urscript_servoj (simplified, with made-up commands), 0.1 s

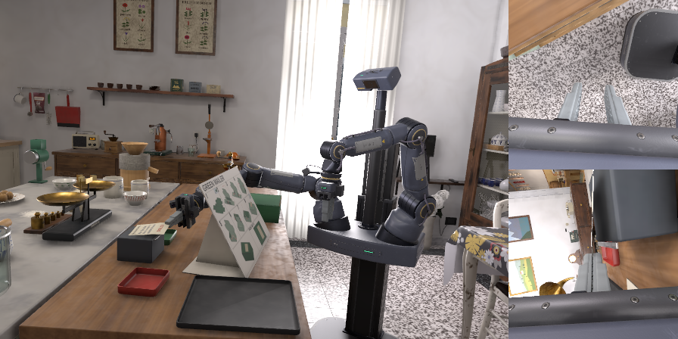R joints 47 66 57 52 5 12 12, 795 -441 102, 97 16 -21, -21 -3 -98, 0. L joints -34 41 -1 74 -16 77 -51, 484 -22 140, 0 0 -100, -100 -1 0, 30. Torso joints 460. Base. Camera 1633 375 463, -85 -51 -15, -52 85 6
right: servoj([0.8241, 1.1534, 0.9973, 0.9016, 0.0878, 0.2064, 0.2044])
right: rq_move(255)
left: servoj([-0.6013, 0.7156, -0.0190, 1.2849, -0.2870, 1.3418, -0.8834])
left: rq_move(186)
set_torso([0.460])
set_base([0.000, 0.000, 0.0000])

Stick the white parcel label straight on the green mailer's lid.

right: servoj([0.7988, 1.1060, 0.9536, 0.8778, 0.1031, 0.2360, 0.2512])
left: servoj([-0.6215, 0.7078, -0.0265, 1.3002, -0.2782, 1.3337, -0.8228])
left: rq_move(172)
set_base([0.000, 0.000, -0.0003])
